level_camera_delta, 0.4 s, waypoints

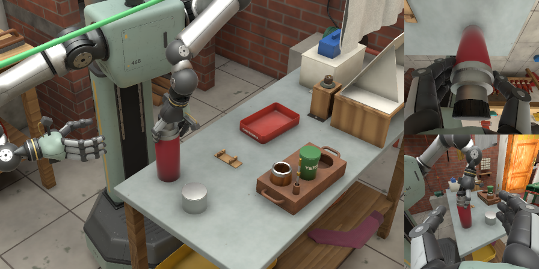R -302 886 1197, 90 0 43, 43 1 -90, 100, tips 0 -59 145, 23 58 147, 0 58 147, -23 57 146. L -109 995 1351, -24 94 24, -72 -1 -69, 70, tips 0 45 145, 23 -37 147, 0 -43 147, -23 -37 147. Base. Camera 1171, 0 60 80, 100 0 0

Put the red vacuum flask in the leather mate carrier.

R500500500500500500501t500499500i500500500m500500500r500500500 L522442518500491501485t500468493i500518497m500518498r500519497 B500500500
